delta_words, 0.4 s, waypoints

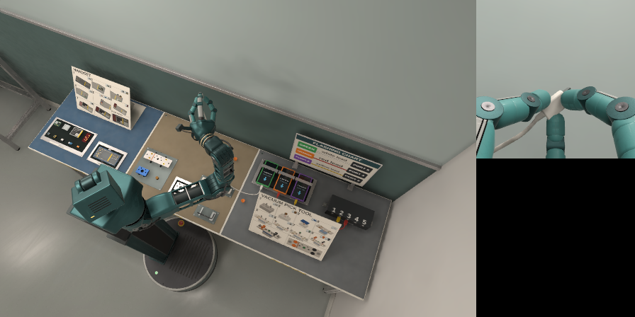R -171 1029 697, -9 -17 98, 87 -49 0, 15, tips 0 -15 151, 13 7 151, -15 9 151. Base. Camera 1848, -3 91 40, 100 3 0

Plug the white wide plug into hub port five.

R left 20 up 34 away 65 cw 1 close 14t499514493i499500500m514484490 B500500500
